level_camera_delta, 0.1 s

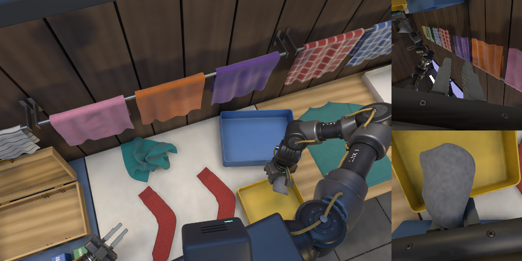R 324 1156 308, -3 97 -23, -96 -10 -28, 15. L -259 1094 113, 67 -1 74, -69 -39 61, 19. Camera 1284, 0 91 42, 100 0 0

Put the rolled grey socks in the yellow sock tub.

R511522501499497505496 L500500500
